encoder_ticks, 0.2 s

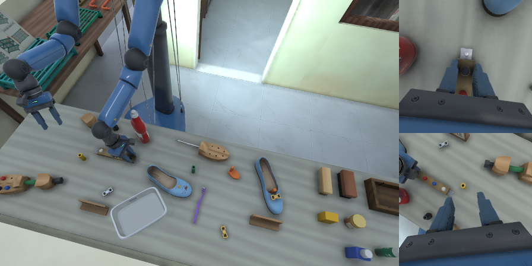R joints -15 29 79 17 -83 145, 655 7 234, 31 39 -87, 78 -62 0, 45. L joints -1 32 41 -19 -76 -77, 585 281 33, -4 31 -95, 99 13 0, 30. Torso joints 842. Base. Camera 836 719 980, -48 -18 -86, -42 91 5
1876,2381,2942,2243,1101,3699,45,2042,2407,2517,1835,1182,1173,30,842,0,0,2048

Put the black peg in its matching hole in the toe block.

1876,2381,2941,2243,1101,3699,45,2042,2403,2525,1835,1180,1166,0,842,0,0,2048
